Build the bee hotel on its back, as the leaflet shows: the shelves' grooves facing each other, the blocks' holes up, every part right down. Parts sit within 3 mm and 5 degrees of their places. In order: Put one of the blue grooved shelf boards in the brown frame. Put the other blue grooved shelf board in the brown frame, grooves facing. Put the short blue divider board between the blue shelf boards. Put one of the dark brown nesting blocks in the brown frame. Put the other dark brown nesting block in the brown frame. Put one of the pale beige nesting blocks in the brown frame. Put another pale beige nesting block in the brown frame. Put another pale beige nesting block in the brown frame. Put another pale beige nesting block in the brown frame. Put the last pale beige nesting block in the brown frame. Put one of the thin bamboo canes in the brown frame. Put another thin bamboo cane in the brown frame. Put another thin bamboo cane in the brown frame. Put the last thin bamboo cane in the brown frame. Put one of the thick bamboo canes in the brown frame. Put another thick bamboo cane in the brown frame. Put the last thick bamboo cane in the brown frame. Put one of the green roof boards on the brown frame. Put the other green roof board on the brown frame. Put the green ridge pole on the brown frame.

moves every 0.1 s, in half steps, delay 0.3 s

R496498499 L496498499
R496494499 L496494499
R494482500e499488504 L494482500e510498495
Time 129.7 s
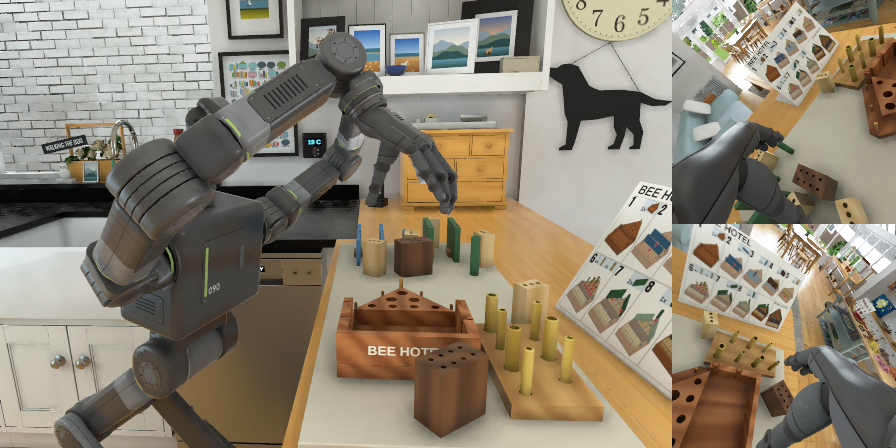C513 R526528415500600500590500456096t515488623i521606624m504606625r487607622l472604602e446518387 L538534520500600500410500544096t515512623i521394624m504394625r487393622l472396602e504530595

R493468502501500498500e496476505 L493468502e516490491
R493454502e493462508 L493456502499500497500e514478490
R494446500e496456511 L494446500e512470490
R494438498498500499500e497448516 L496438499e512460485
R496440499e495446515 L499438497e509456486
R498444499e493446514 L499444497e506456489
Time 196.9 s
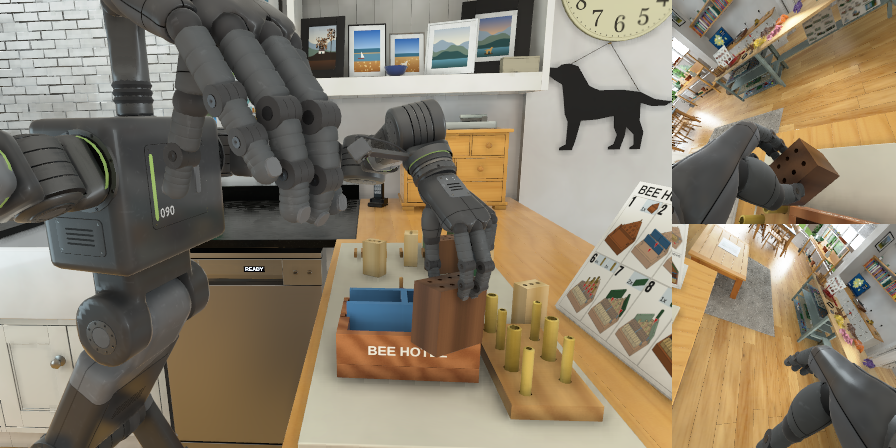C513 R486507315500600500584500446096t515488623i521606624m504606625r487607622l472604602e399500322 L537547396501600500467500594042t520478626i521421626m503422628r490460566l478461560e516519494

L506498589500542500500
L505500587500540500500
L505500580500536500500
L503502563500528500500e497506537
L502502543500520500500e499502521
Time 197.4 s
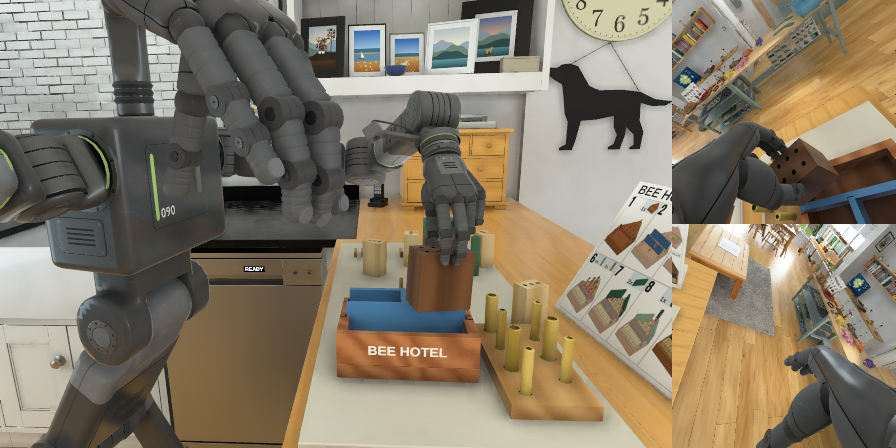C513 R486507315500600500584500446096t515488623i521606624m504606625r487607622l472604602e399500322 L539545415501600499498501600042t520478626i521421626m503422628r490460566l478461560e517524510

L501502522e499502508
L499498510501504503500e499500502
Le501496498
hold
hold
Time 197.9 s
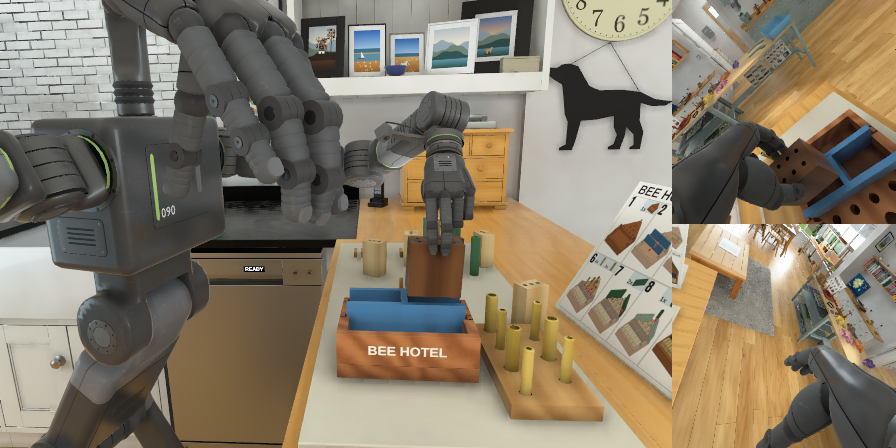C513 R486507315500600500584500446096t515488623i521606624m504606625r487607622l472604602e399500322 L540547426501600499516501599042t520478626i521421626m503422628r490460566l478461560e516525516

L501498504499504496500
L500500506498506493500
L500502506499508491500
L500500506498508493500
hold
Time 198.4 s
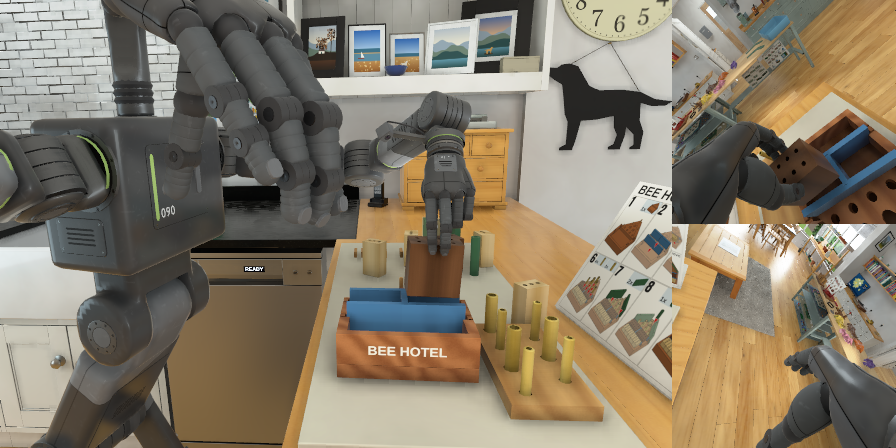C513 R486507315500600500584500446096t515488623i521606624m504606625r487607622l472604602e399500322 L540547426502600499518500598042t520478626i521421626m503422628r490460566l478461560e516525516

hold
hold
L499498504501502498500
L499502504
L497504503
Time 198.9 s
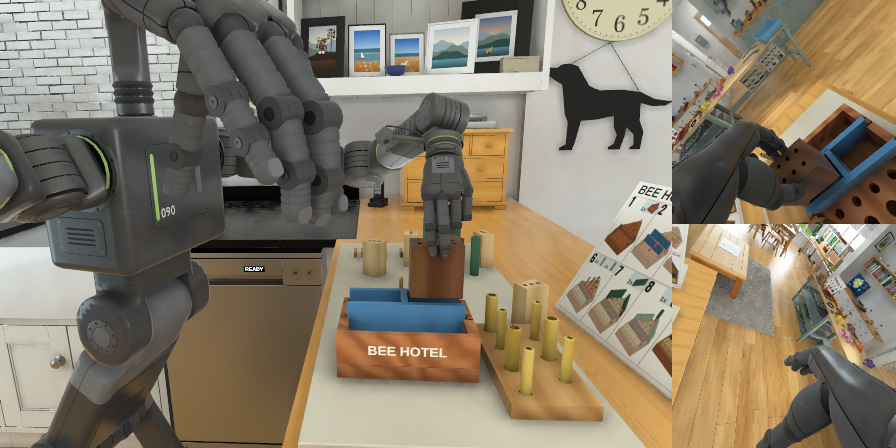C513 R486507315500600500584500446096t515488623i521606624m504606625r487607622l472604602e399500322 L540547427505600499522500598042t520478626i521421626m503422628r490460566l478461560e516525517

L497508503
L499508504
L499510504
L499510504
L497510503
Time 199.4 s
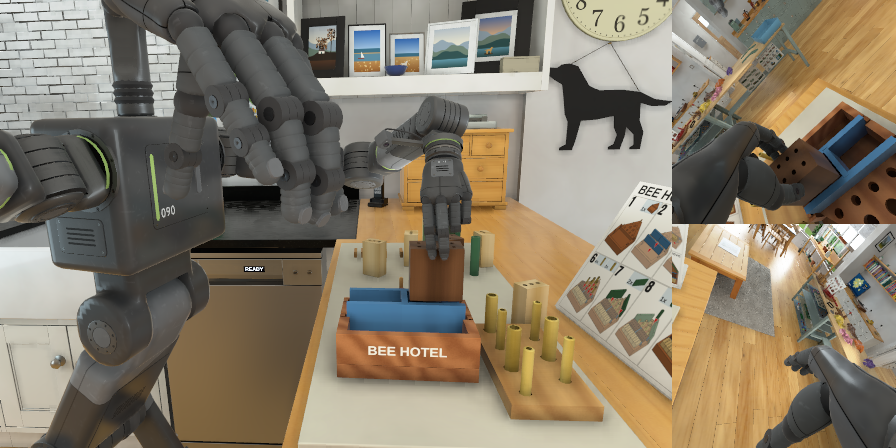C513 R486507315500600500584500446096t515488623i521606624m504606625r487607622l472604602e399500322 L540549427506600499523500597042t520478626i521421626m503422628r490460566l478461560e516526517

L497508503
L495508502
L497508503
L497510503
L499510504
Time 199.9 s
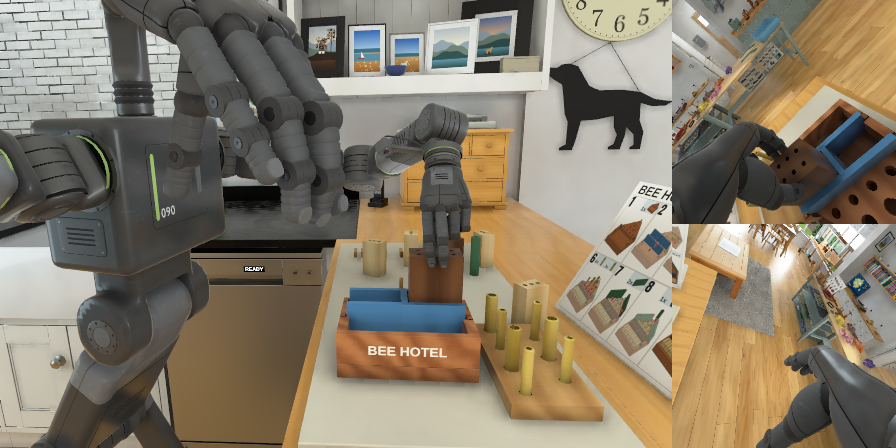C513 R486507315500600500584500446096t515488623i521606624m504606625r487607622l472604602e399500322 L540552427506600499523500597042t520478626i521421626m503422628r490460566l478461560e516528517

L497510503
L497510503
L497510501
L499508502
L499508502
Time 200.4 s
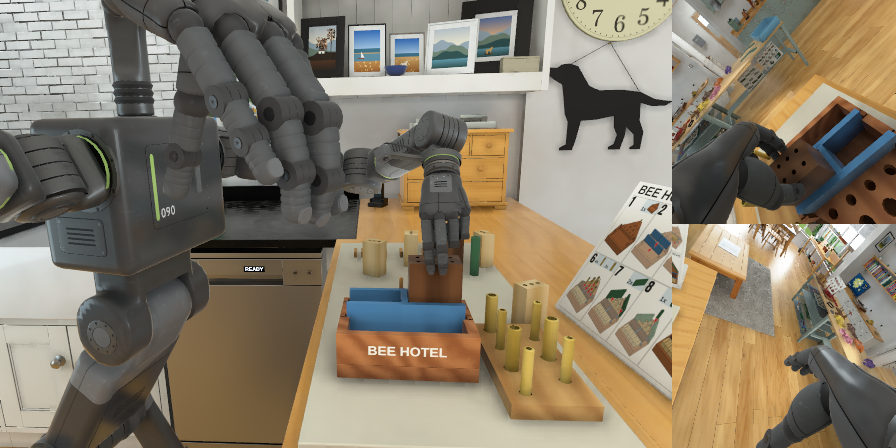C513 R486507315500600500584500446096t515488623i521606624m504606625r487607622l472604602e399500322 L539555427506600499523500597042t520478626i521421626m503422628r490460566l478461560e515530518

L499510504
L499510504
L499510504
L499510502
L499510502
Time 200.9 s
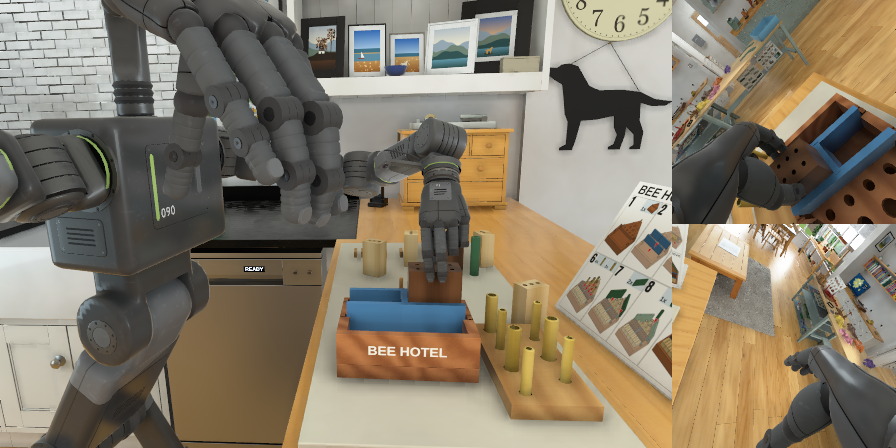C513 R486507315500600500584500446096t515488623i521606624m504606625r487607622l472604602e399500322 L539559427506600499523500597042t520478626i521421626m503422628r490460566l478461560e515531518

L499508502
L499508504
L499508504
L499510504
L499510504
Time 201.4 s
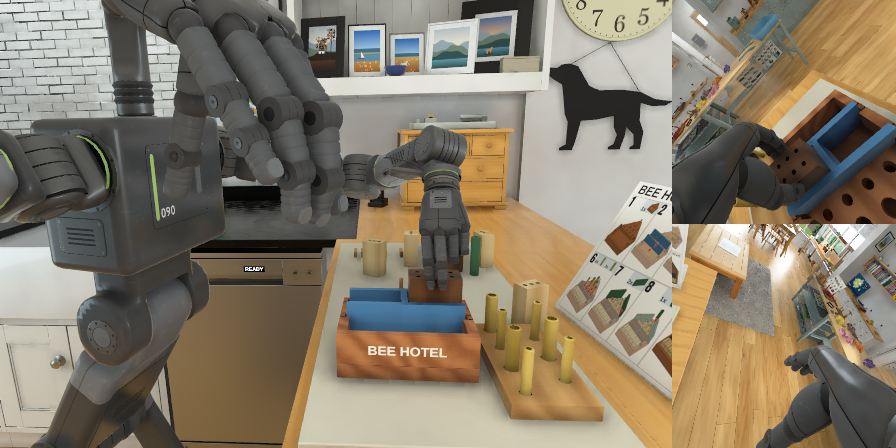C513 R486507315500600500584500446096t515488623i521606624m504606625r487607622l472604602e399500322 L540562427506600499523500597042t520478626i521421626m503422628r490460566l478461560e515533518

L499510504
L497508501498500499500
L497508501
L499510504
L499510504
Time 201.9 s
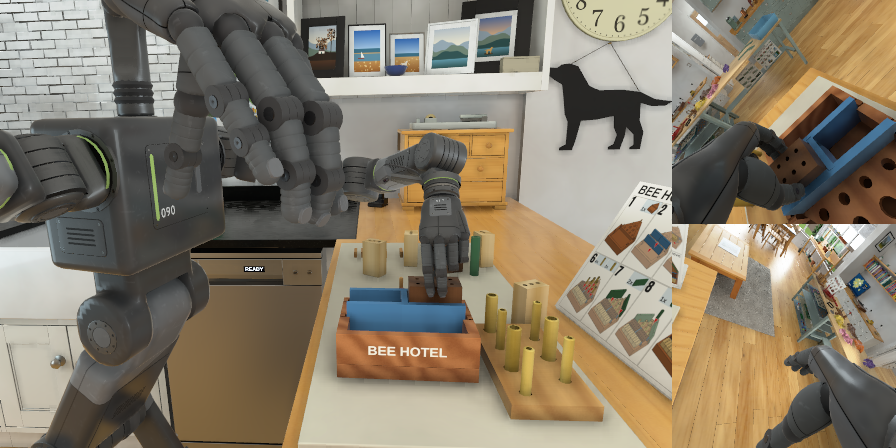C513 R486507315500600500584500446096t515488623i521606624m504606625r487607622l472604602e399500322 L540565427506600499523500597042t520478626i521421626m503422628r490460566l478461560e514534519

L499506504
hold
hold
L499500502t496497499i500512499m501511498
Lt499499500i500503500m500503500
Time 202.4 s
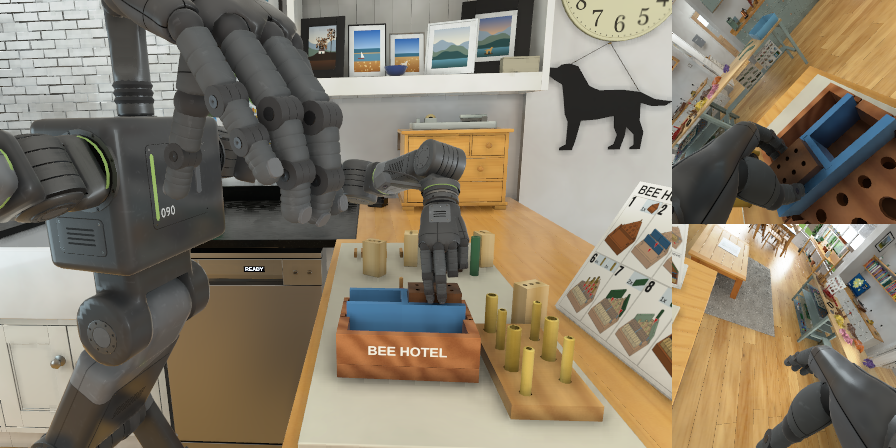C513 R486507315500600500584500446096t515488623i521606624m504606625r487607622l472604602e399500322 L540567427506600498523500597042t520478626i521421626m503422628r490460566l478461560e514536519

L499498504t500499500i500499500m500499500
Lt501498500i500496500m500497500
Lt501499500i500496500m500497500
Lt500501500i500497500m500497500
Lt499506499i500494500m500495499
L499496502t497511498i501490499m502492497
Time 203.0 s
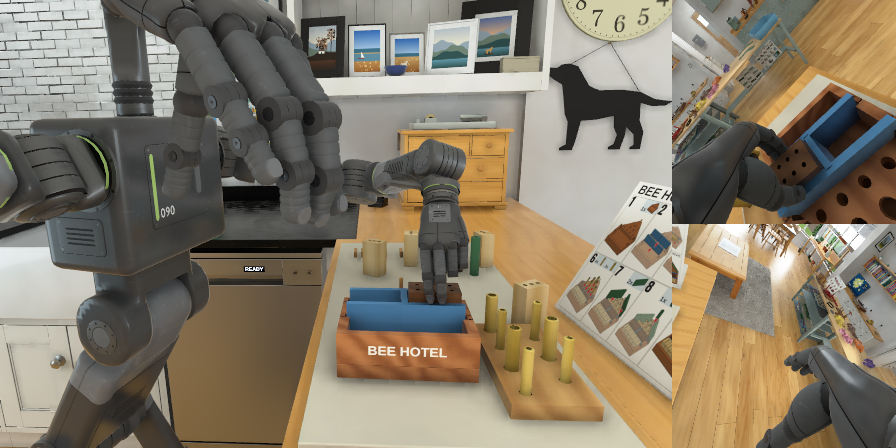C513 R486507315500600500584500446096t515488623i521606624m504606625r487607622l472604602e399500322 L540567427506600498523500597047t520482627i521418626m503420628r490460566l478461560e514536519

L499480502t496512498i502488499m503490497
L500464506t496507498i502492499m503496498e506476502
L508462537500496500500i502498499
L518472574501490503500t499500500i501503500m501502500
L526482605501486503500i501504500m500502500
L530490617499484502500i500504500
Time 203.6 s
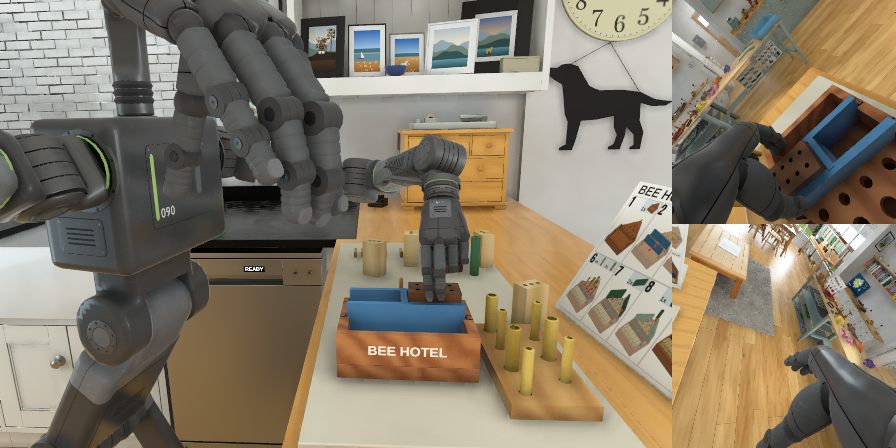C513 R486507315500600500584500446096t515488623i521606624m504606625r487607622l472604602e399500322 L540563427506600498523500597070t516493624i523405625m506411625r490460566l478461560e514533521

L532494620499484502500i500504500
L532496618501484503500i500504500
L530496617501484503500e466490577
L530498617501484503500e466486573
L532496618499484502500
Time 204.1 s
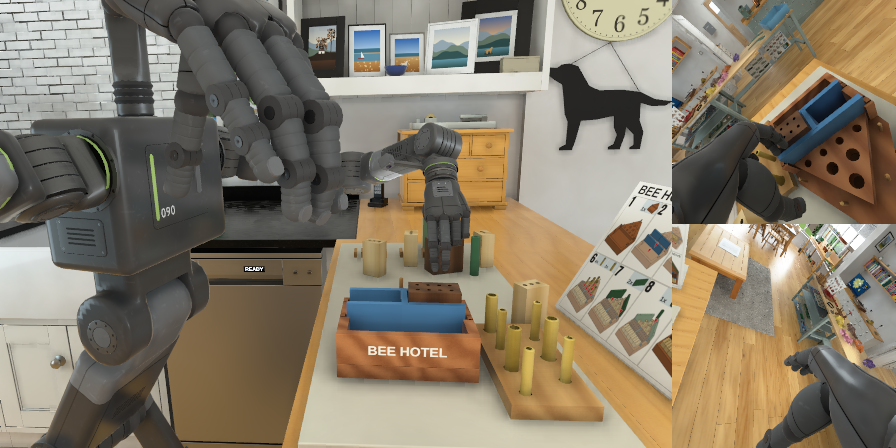C513 R486507315500600500584500446096t515488623i521606624m504606625r487607622l472604602e399500322 L547560453505600499511501599066t515493625i523411625m506413625r490460566l478461560e508532540

L532498618499484502500
L532498620501484503500
L532500620501484503500
L530500617501484503500
L532504618499484502500
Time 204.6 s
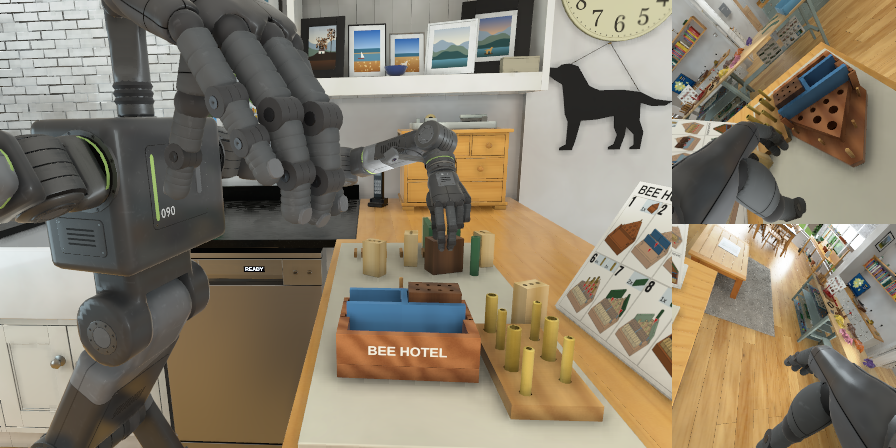C513 R486507315500600500584500446096t515488623i521606624m504606625r487607622l472604602e399500322 L555560481503600499497501600065t515493625i524413625m506413625r490460566l478461560e500530556

L530508617499484502500e473484533
L531512615501484503500
L529514610501486503500
L526520599501486503500
L519524571500490500500
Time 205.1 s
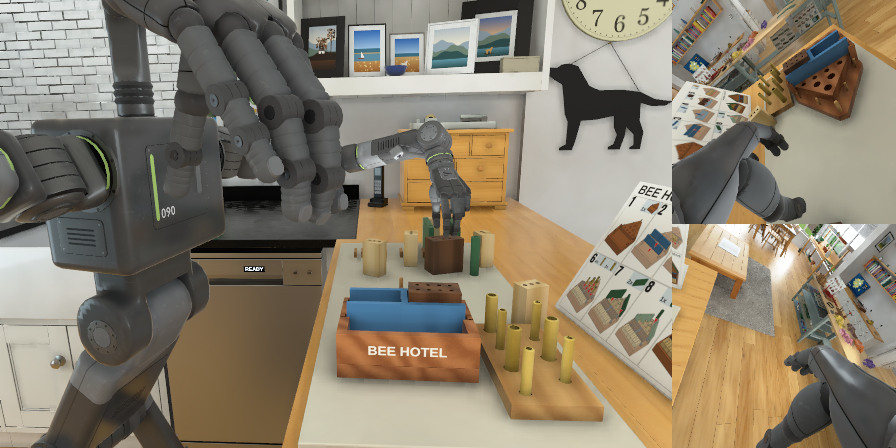C513 R486507315500600500584500446096t515488623i521606624m504606625r487607622l472604602e399500322 L563561509501600500484501599065t515493625i524413625m506413625r490460566l478461560e492527565

L511526542
L502516518
L500506506502498501500
hold
hold
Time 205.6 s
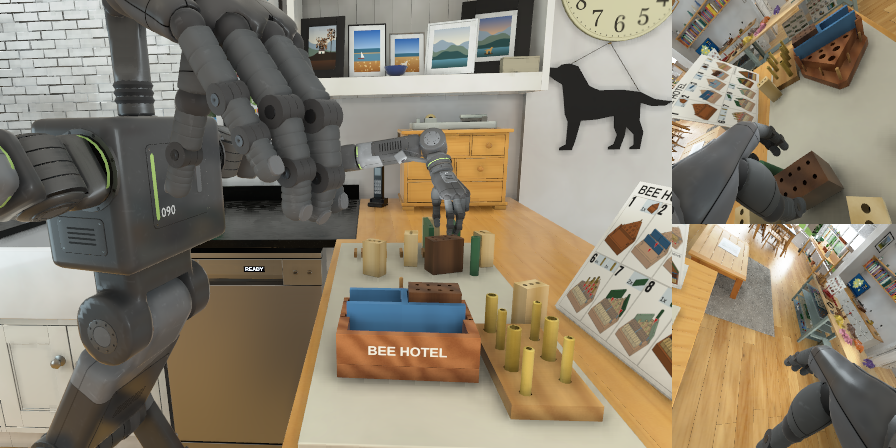C513 R486507316500600500584500446096t515488623i521606624m504606625r487607622l472604602e399500322 L568567527500600499476501597065t515493625i524413625m506413625r490460566l478461560e491528567

hold
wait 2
L497498497
hold
L499498497
hold
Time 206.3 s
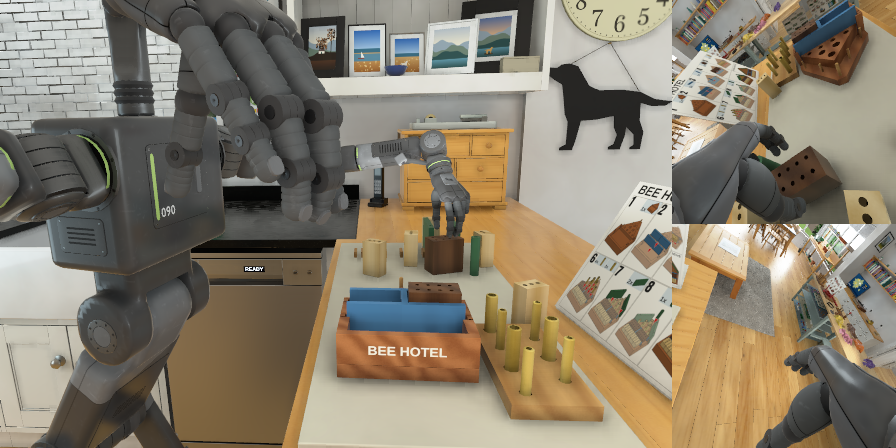C513 R486507315500600500584500446096t515488623i521606624m504606625r487607622l472604602e399500322 L568567528500600500475500597065t515493625i524413625m506413625r490460566l478461560e491528567

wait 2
L497510501
L497524501
L497532501
L498528499
L498518499
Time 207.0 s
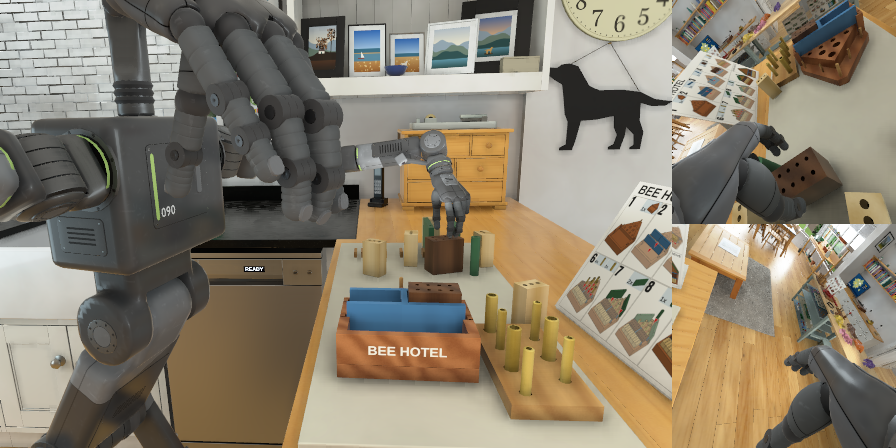C513 R486507315500600500584500446096t515488623i521606624m504606625r487607622l472604602e399500322 L568568527500600500475500597065t515493625i524413625m506413625r490460566l478461560e491528567

hold
hold
hold
Lt500493500i497507500m498508500
Lt502482500i498515500m498513500
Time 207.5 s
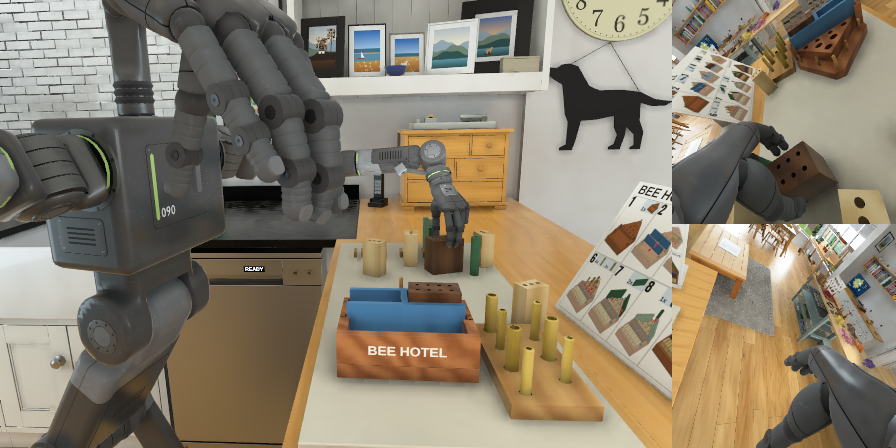C513 R486507315500600500584500446096t515488623i521606624m504606625r487607622l472604602e399500322 L568574527500600500475500597065t515493625i524413625m506413625r490460566l478461560e490530567

Li498515500m498513500
Li500510500m499511500
Lt501488499i499512499m500513499
Lt502481497i499514498m500514498
Lt503473495m500513498
Lt503469493
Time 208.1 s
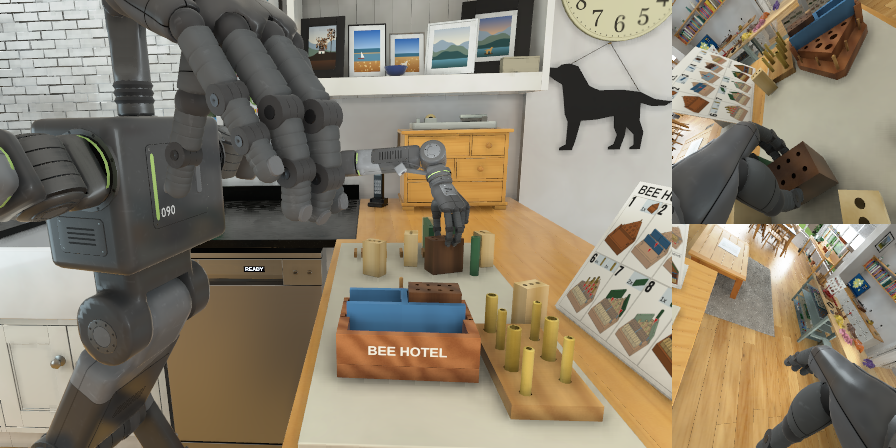C513 R486507315500600500584500446096t515488623i521606624m504606625r487607622l472604602e399500322 L568573527500600500475500597044t517484625i521424626m504424626r490460566l478461560e490530567

Lt502465492
Lt502463491i500513498
hold
hold
hold
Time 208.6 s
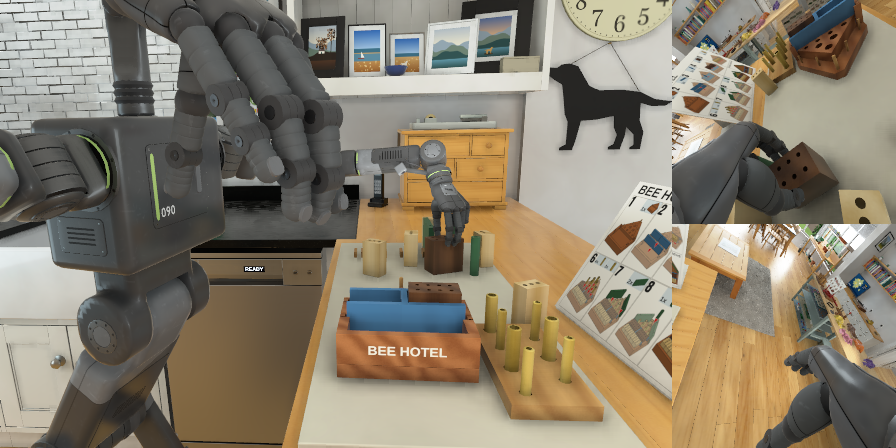C513 R486507315500600500584500446096t515488623i521606624m504606625r487607622l472604602e399500322 L568573527500600500475500597042t517482626i521424626m503425628r490460566l478461560e490530567

L499482497
L498460495500502500500
L492426482
L482404468498504499500
L468400446500506500500
L458408428500508500500e504476499
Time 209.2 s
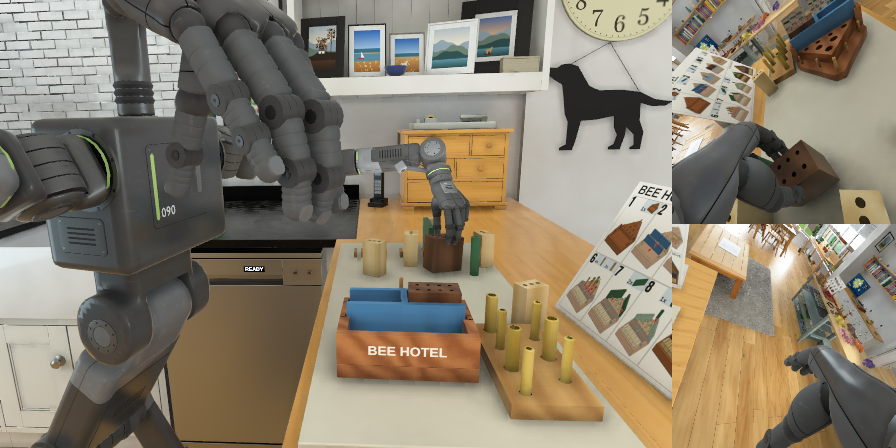C513 R486507316500600500584500446096t515488623i521606624m504606625r487607622l472604602e399500322 L568569527500600500476500597042t518480626i521422627m503423628r490460566l478461560e491528567

L451424412500510500500e508480496
L447434405500512500500e509484493
L445450400500512500500
L444462395500512500500
L442476390497514501500
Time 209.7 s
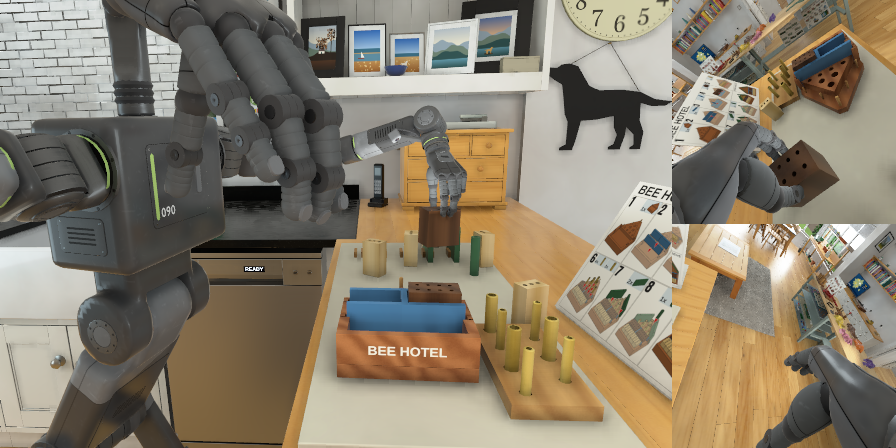C513 R486507315500600500584500446096t515488623i521606624m504606625r487607622l472604602e399500322 L559549511500600500482500598042t519480626i521422627m503423628r490460566l478461560e492523566

L439486391497514501500
L437492391499514502500
L439496391500514500500
L439496391500512500500e536500451
L439496391498512499500
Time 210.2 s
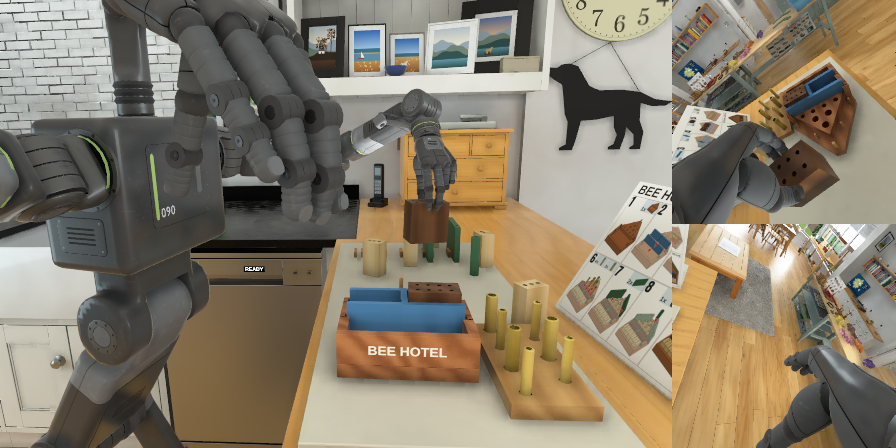C513 R486507315500600500584500446096t515488623i521606624m504606625r487607622l472604602e399500322 L544542483500600500494500600042t519480626i521422627m503423628r490460566l478461560e498524559

L439496391498512499500
L439496391497514501500
L441498392500514500500
L440498394500514500500
L441500396500512500500
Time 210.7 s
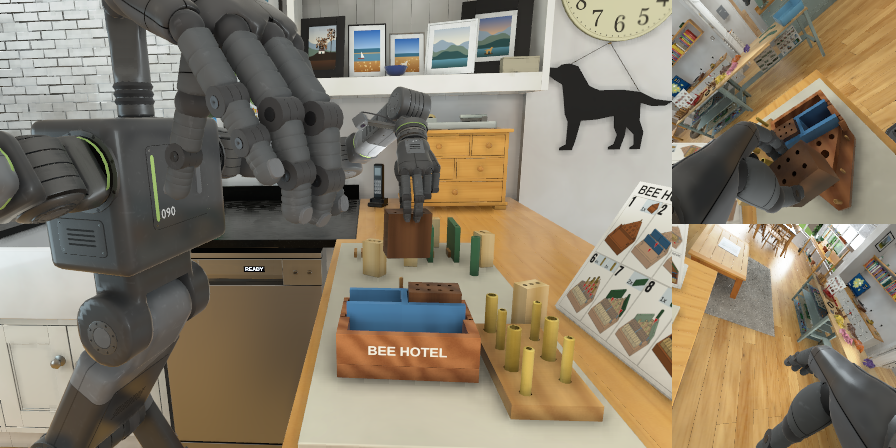C513 R486507315500600500584500446096t515488623i521606624m504606625r487607622l472604602e399500322 L531542459500600500503500600042t519480626i521422627m503423628r490460566l478461560e507525545

L445500404498512499500e525496418
L458500428498508499500e517496436
L471500451498506499500e510492459
L484500479e505496480
Le502502488
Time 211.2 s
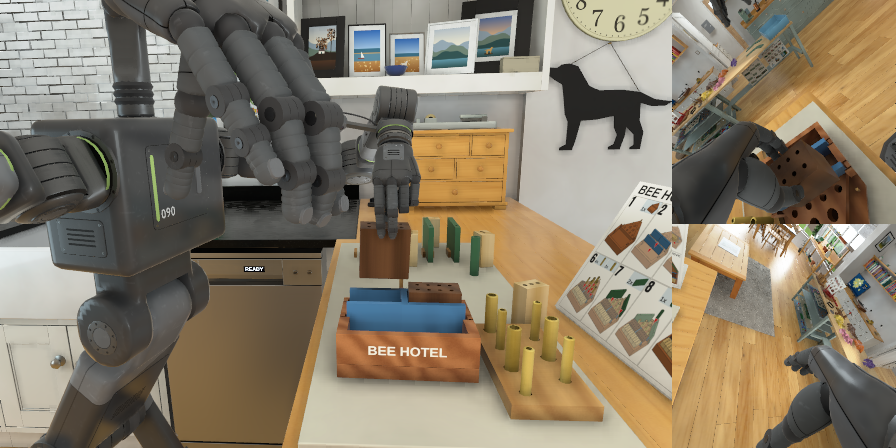C513 R486507315500600500584500446096t515488623i521606624m504606625r487607622l472604602e399500322 L518543433500600501514499599042t519480626i521422627m503423628r490460566l478461560e515525526

hold
hold
hold
hold
hold
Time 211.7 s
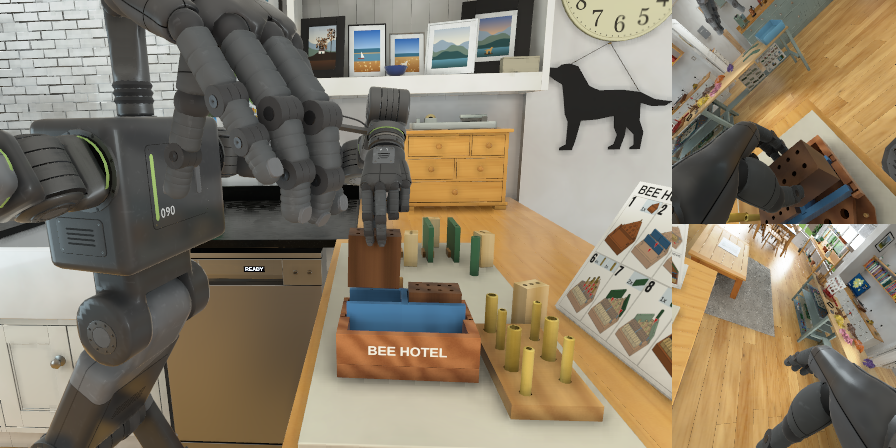C513 R486507315500600500584500446096t515488623i521606624m504606625r487607622l472604602e399500322 L515543429500600500516500599042t519480626i521422627m503423628r490460566l478461560e515525523

hold
L500496506
hold
hold
hold
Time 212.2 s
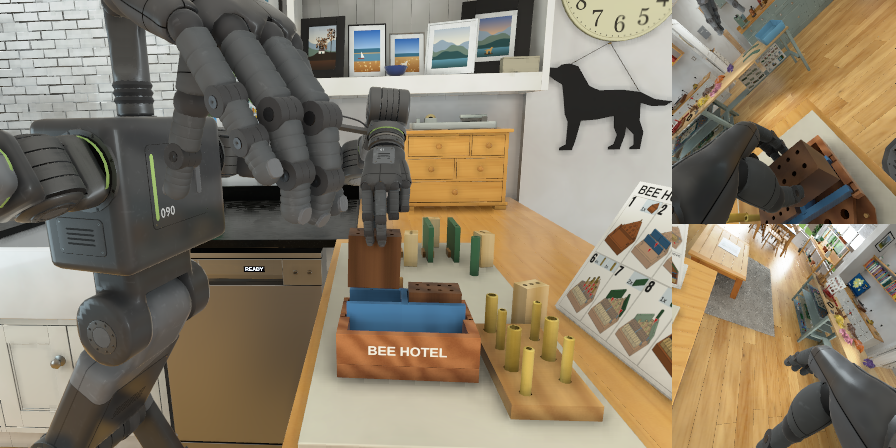C513 R486507315500600500584500446096t515488623i521606624m504606625r487607622l472604602e399500322 L515543429500600500516500599042t519480626i521422627m503423628r490460566l478461560e515525523

hold
L498498506499504497500
L498500506496506494500
L498504506
L498508506
L499510504
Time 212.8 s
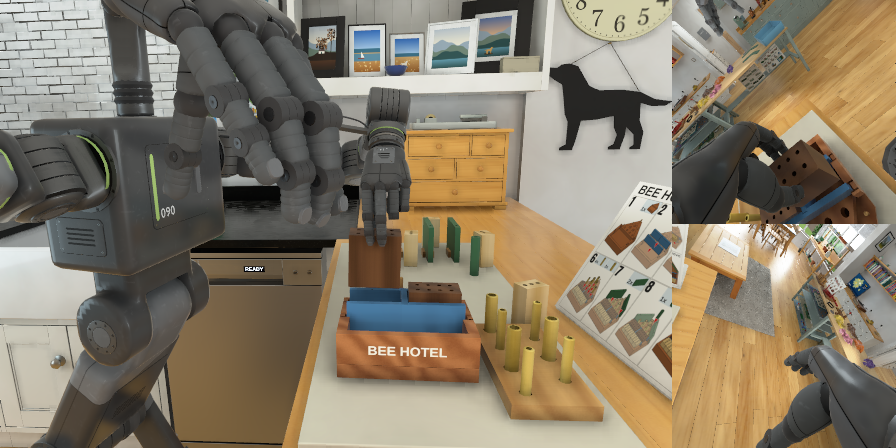C513 R486507315500600500584500446096t515488623i521606624m504606625r487607622l472604602e399500322 L516543429502600499518500598042t519480626i521422627m503423628r490460566l478461560e515525524

L497510503
L497510501
L499510504
L499510504
L499510504
